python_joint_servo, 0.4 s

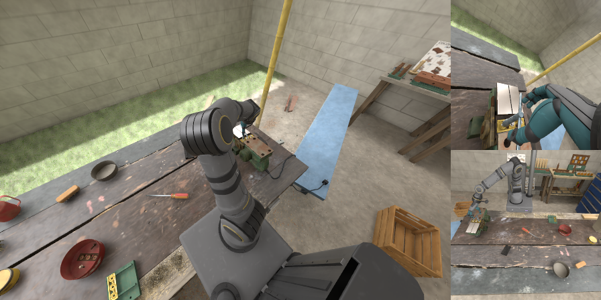R joints -17 26 -71 115 54 29 -40, 385 -315 1021, -2 3 -100, 67 -74 -4, 53, tips 12 7 105, 20 72 105, 5 72 105. Torso joints 594. Base. Head -38 52. Camera -2 111 1560, 49 -39 -78, -62 -78 0
arm.servo_j([-0.297, 0.460, -1.246, 2.009, 0.949, 0.498, -0.690])
arm.gripper.move(0.053)
arm.move_thumb(0.012, 0.007, 0.105)
arm.move_index(0.020, 0.072, 0.105)
arm.move_middle(0.005, 0.072, 0.105)
torso.move(0.594)
base.move(0.000, 0.000, 0.000)
head.move(-0.669, 0.899)

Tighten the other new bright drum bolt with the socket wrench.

arm.servo_j([0.356, 0.516, -0.820, 1.684, 1.112, 1.199, -1.836])
arm.move_thumb(0.013, 0.007, 0.105)
head.move(-0.667, 0.899)
